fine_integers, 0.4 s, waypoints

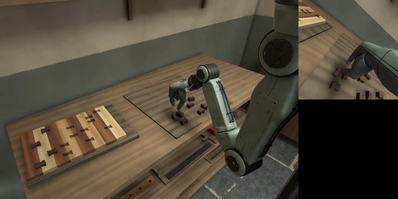R 460 -110 91, 5 0 -100, 97 -22 5, 8, tips 20 37 149, 21 76 150, 8 52 89, -13 49 80. Base. Camera 38 557 649, 56 -61 -56, -74 -67 0
46017,-10970,9111,24316,19437,626,824,1971,3667,14884,2075,7570,14984,792,5232,8947,-1314,4863,7983,0,0,0

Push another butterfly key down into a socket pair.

38356,-22838,7610,24348,19287,458,837,1981,3644,14888,2063,7504,14982,789,5163,8872,-1315,4862,7915,-22,1,-4
